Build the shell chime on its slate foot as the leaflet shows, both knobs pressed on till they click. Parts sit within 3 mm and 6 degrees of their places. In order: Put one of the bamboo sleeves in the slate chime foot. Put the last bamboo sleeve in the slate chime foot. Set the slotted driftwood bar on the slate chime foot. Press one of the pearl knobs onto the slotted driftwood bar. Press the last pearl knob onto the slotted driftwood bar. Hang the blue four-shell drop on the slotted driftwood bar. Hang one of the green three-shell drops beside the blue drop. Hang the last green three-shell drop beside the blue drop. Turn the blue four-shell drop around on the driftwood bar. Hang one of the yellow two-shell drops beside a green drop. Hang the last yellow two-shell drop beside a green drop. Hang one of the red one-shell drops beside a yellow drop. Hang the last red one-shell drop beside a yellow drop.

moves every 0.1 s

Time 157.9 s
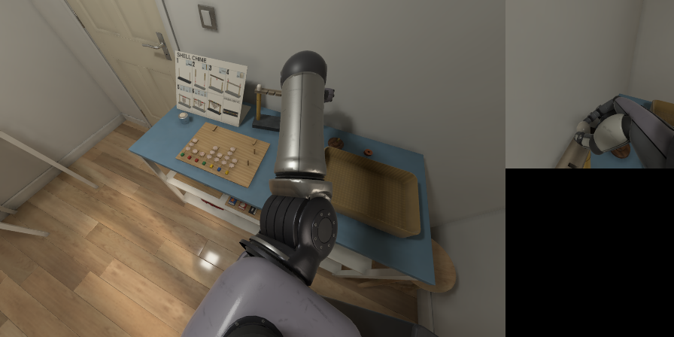C558 R579614419519564574598496478007t514526604i513553605m505537556r492535549e526546333 E445558

R500507500m500500498r500501498
R500510500m500500498
R500512501
R500512502
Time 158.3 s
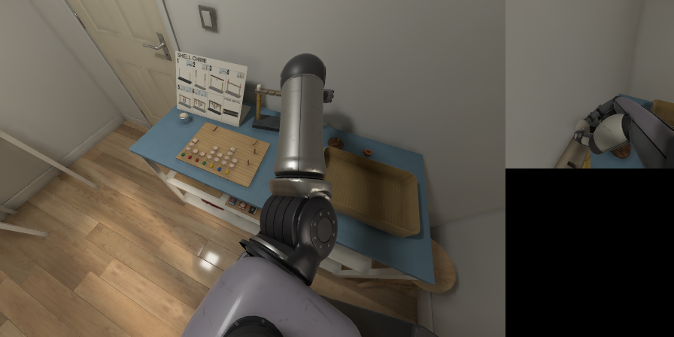C558 R579615420519563575598496478006t516526604i514553605m505537554r492536547e526547335 E445558

hold
hold
hold
R500504501
R500499501
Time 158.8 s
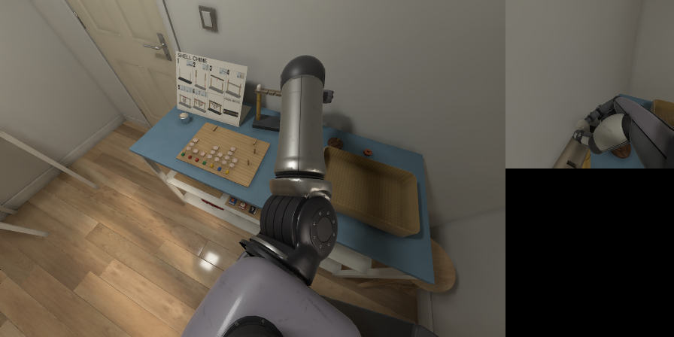C558 R579615420519563575598496478006t517526604i514553605m505537554r492536547e526548335 E445558

R500499500
R500499500
hold
hold
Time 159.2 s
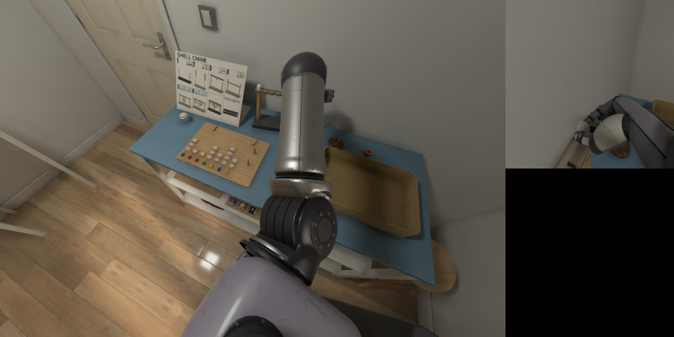C558 R579614419519564574598496478007t515526604i514553605m505537554r492536547e526546334 E445558

hold
Rt501524490i503477490m500501499r500501499
Rt500518494i502482494
R500498500t500514495i501486495
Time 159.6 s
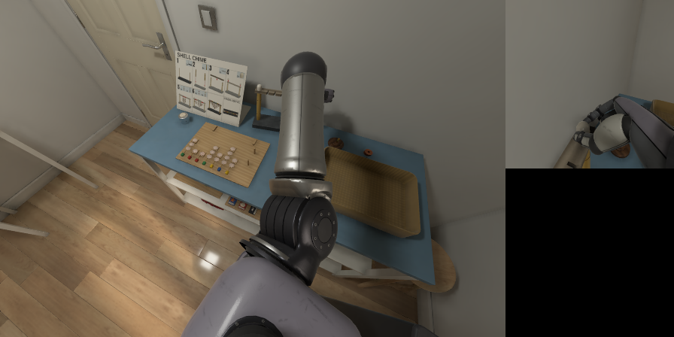C558 R579614419519564574598496478008t515525604i514553605m505538553r492537547e526546334 E445558

R500496500t500512497i500489497
R500495500t501510497i501491497
R499493500t501509498i501493498
Rt502508498i501494498r500499501
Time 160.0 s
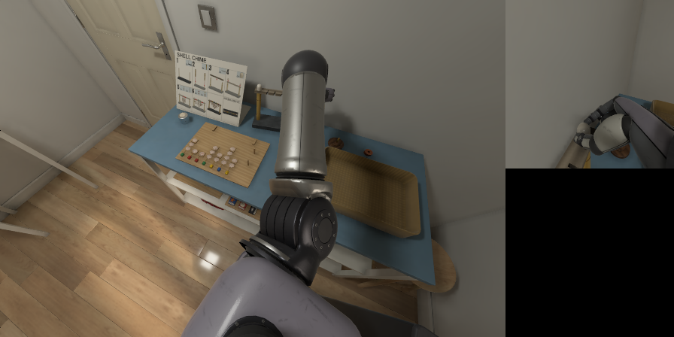C558 R579613418519565574598496478009t513524604i513554605m505538553r492537546e526545333 E445558

R499494499501500500500t503507499i501494499m500500501
Ri501495499m500499502r500499502
Rt503506499
Rt500503499m500499502r500499502
Rm500500502
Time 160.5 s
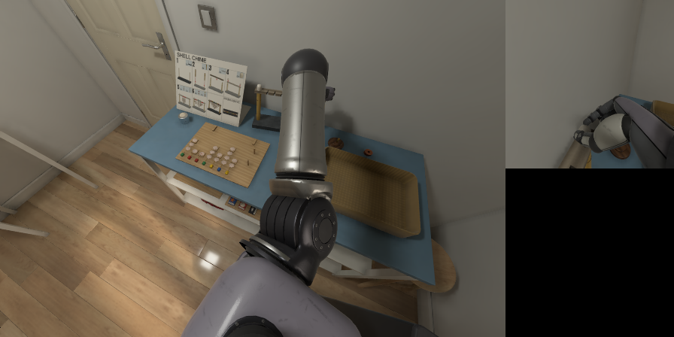C558 R579612419519564575598497478006t516526604i513553605m505537555r492535549e526545333 E445558

Rm500500502r500499502
Rt499504499i500496499m500500502
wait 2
Rt500502500i500498500
Rt500499500i501500500m500500499
Rt500498500i500501500
Rt500497500i500503500
Rt500496500i500504500
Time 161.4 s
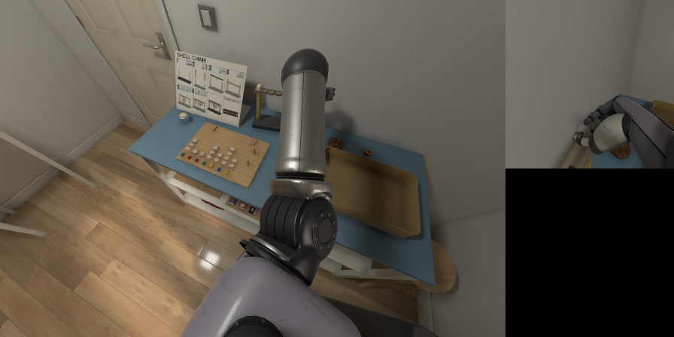C558 R579612419519564575598497478009t516524604i513555605m505537556r492534551e526545333 E445558

Rt499494500i500506500m500500502r500500501
Rt498495500m500499503r500500503
Rm500500505r500499504
Rt498498500m500500504
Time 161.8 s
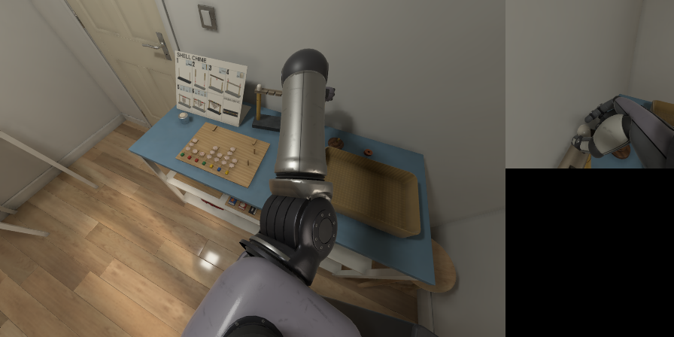C558 R579612419519564575598497478016t514519604i513560605m505536560r492534554e526545333 E445558

Rm500501503r500500502
R499495496t499497500i500502500
R497488491m500500501e492489496
R496481486e489481493
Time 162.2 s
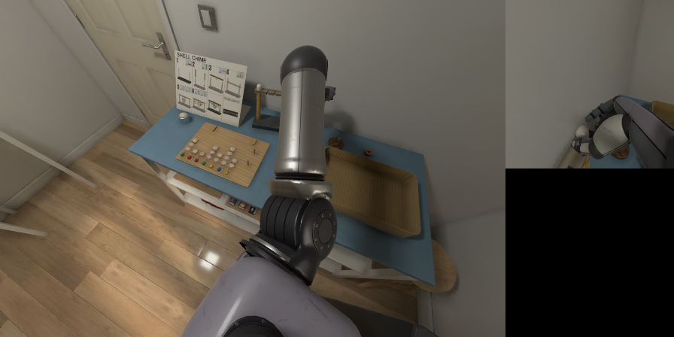C558 R579611417519564575598497478020t513516604i513562605m505537562r492534555e525543332 E445558

R495477483e488477490
R496479485e491480491
R498487490
hold
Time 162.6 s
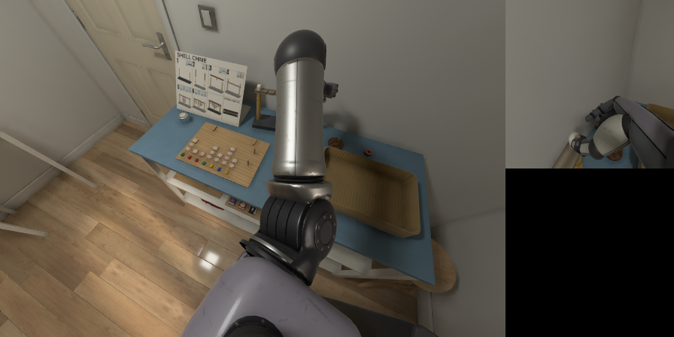C558 R578605413519564575598497478021t513516604i513562605m505536562r492534555e521536330 E445558

hold
hold
hold
R482506484499502500500t500501500i500499500
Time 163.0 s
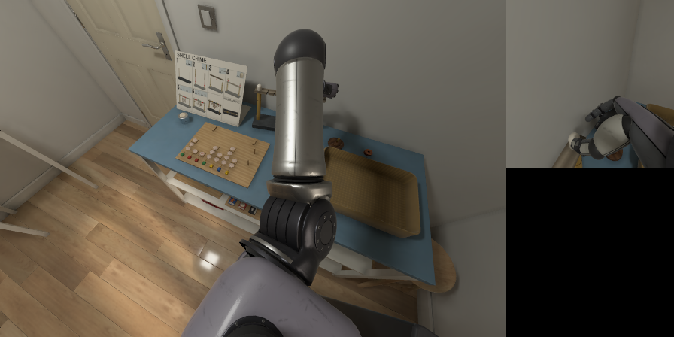C558 R578605413519564575598497478021t513516604i513562605m505536562r492534555e521536329 E445558

R465513470497504501500t500507499i500494499
R451519459496506501500t500503500i500497500
R446520456496507501500t500508499i500493499m500500499
R446521455495507501500t500499500i500501500m500500501
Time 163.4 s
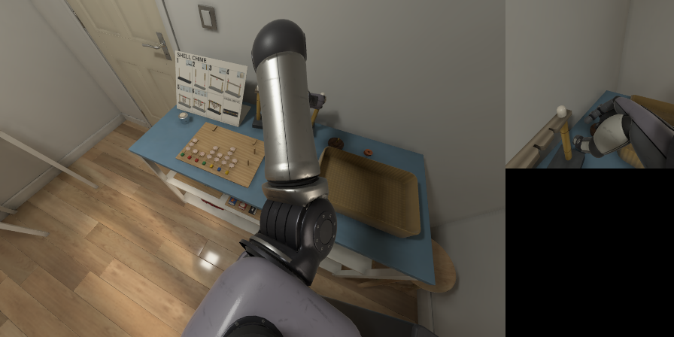C558 R563611401523567571596497472012t513522604i513557605m506536562r492534555e511532327 E445558

R446521454495507502500m500500501e468492488
R446521454495507502500
R446520454495506502500
R446520454495506501500
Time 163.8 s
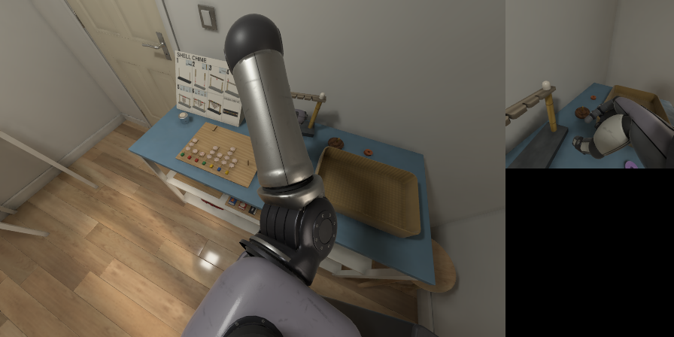C558 R545618386526571565594497466016t513519604i513560605m506536563r492534555e501530322 E445558

R446521454495506501500
R446521454495507502500
R445521454495507502500
R446521454496506502500e475506491
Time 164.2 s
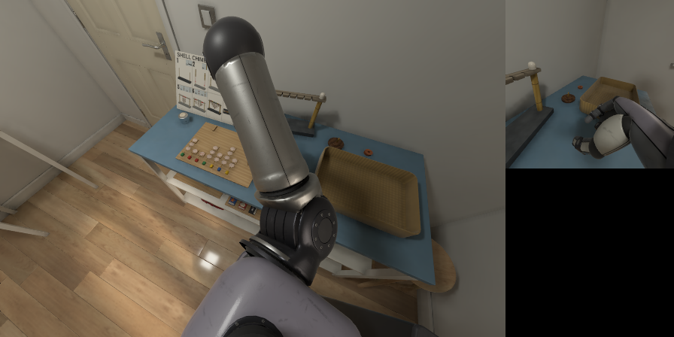C558 R527625371530575560591497459016t513519604i513560605m506536563r492534555e493529319 E445558

R446522454497505501500
R446522454
R446523454
R447524454
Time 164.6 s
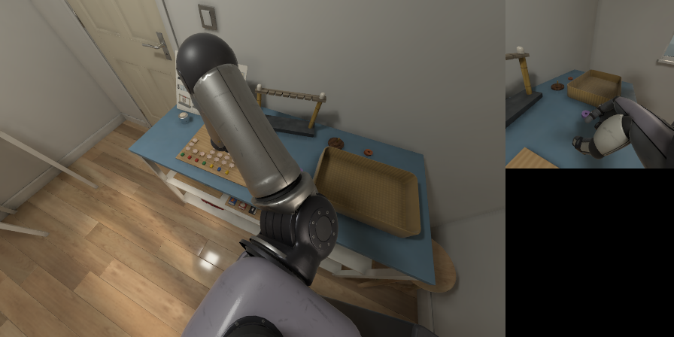C558 R509633356531576558590496456016t513519604i513560605m506536563r492534555e483533316 E445558

R448525455
R448527455e468522486
R450529456e467527485
R454530459
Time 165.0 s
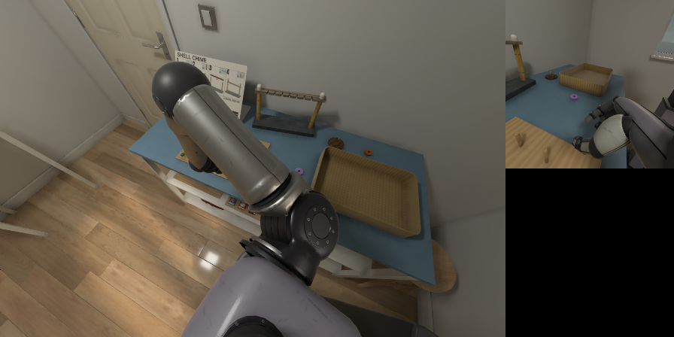C558 R492642342531576558590496456016t513519604i513560605m506536563r492534555e473540311 E445558

R460529464
R473521475
hold
hold
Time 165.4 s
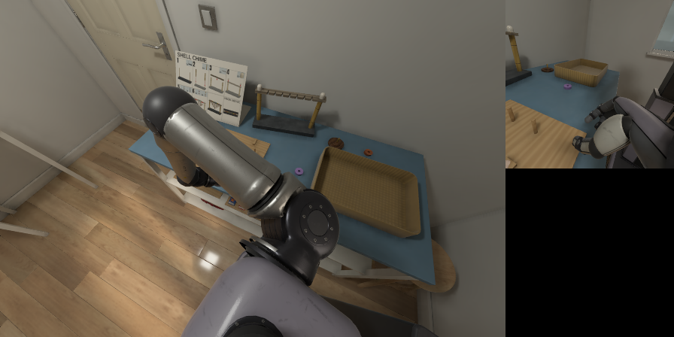C558 R484649335531576557590496456016t513519604i513560605m506536563r492534555e466548308 E445558

hold
hold
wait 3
R501500500
hold
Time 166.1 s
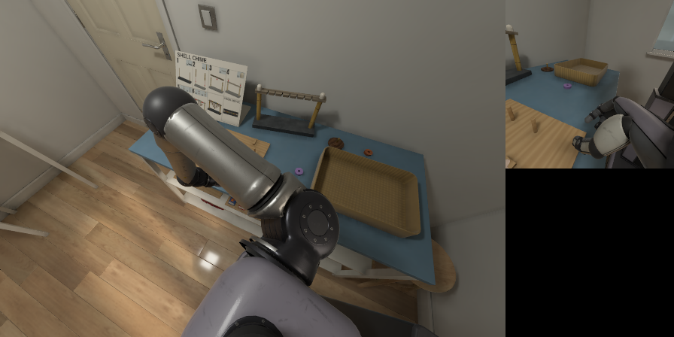C558 R484649335531576557590496456016t513519604i513560605m506536563r492534555e466548308 E445558

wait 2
R500499499
hold
B501500500
B509501500
B524504499
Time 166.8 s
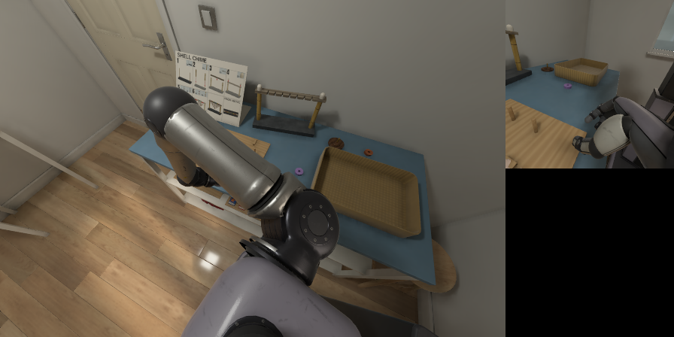C558 R483649335531576557590497456016t513519604i513560605m506536563r492534555e465548309 E445558

B539506499
B548508499
B550508499
B545507499
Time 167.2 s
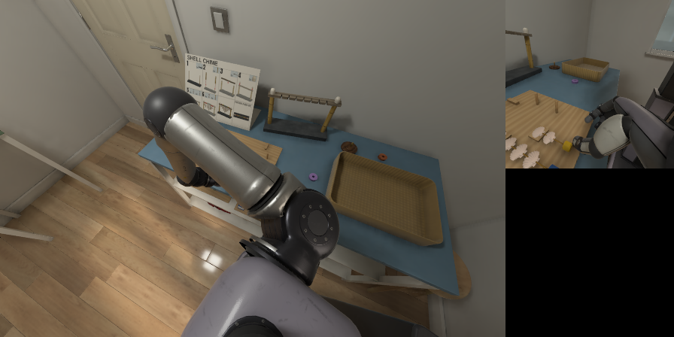C558 R484649335531576557590496456016t513519604i513560605m506536563r492534555e467548308 E445558

B534505500
B518503500
hold
hold
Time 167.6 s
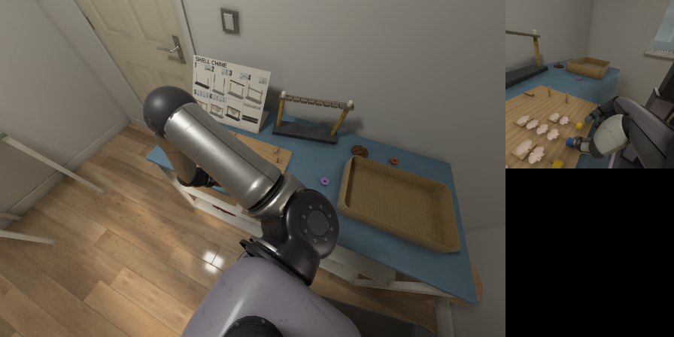C558 R485649334531576557590496456016t513519604i513560605m506536563r492534555e467547308 E445558

hold
hold
hold
hold
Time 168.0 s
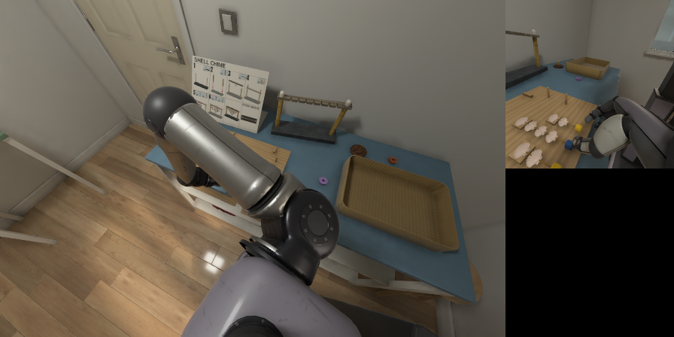C558 R484649335531576557590496456016t513519604i513560605m506536563r492534555e466548308 E445558

hold
R500510495
R499520492499500500500
R498520492
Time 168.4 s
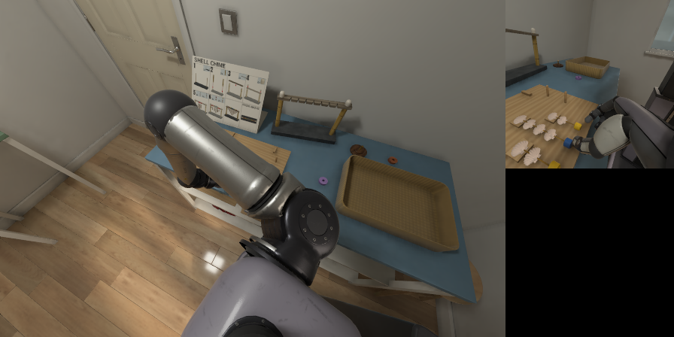C558 R484652334531576557590496456016t513519604i513560605m506536563r492534555e465550309 E445558

R498512495
hold
hold
hold
